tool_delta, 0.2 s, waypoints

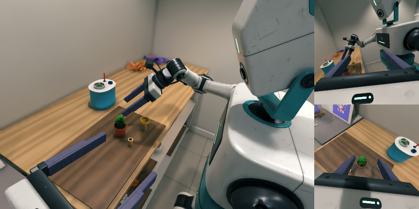R -79 428 585, -70 71 -4, -7 0 100, 88. L -34 288 217, 59 7 81, 80 5 -59, 128. Base. Camera 590, 7 57 82, 99 -12 0

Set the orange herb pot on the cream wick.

R487482505501500500500 L500500500
